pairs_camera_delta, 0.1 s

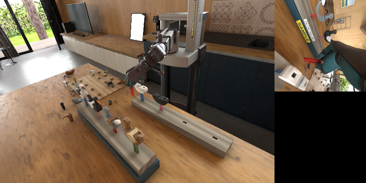R -34 -35 858, -30 48 83, -74 44 -52, 5, tips 15 36 122, 23 57 122, 6 55 123, -8 29 68, -17 31 60. Base. Camera 1541, -11 -83 -54

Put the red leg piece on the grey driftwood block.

position x=+0 y=+0 z=+0 grip=-5 thumb thumb_x=+0 thumb_y=+7 thumb_z=-2 index index_x=+0 index_y=-2 index_z=+0 middle middle_x=+0 middle_y=-5 middle_z=-3 ring ring_x=+0 ring_y=+0 ring_z=-2 little little_x=+1 little_y=+0 little_z=+1 | base forward=-6 left=+29 turn_left=+0.0
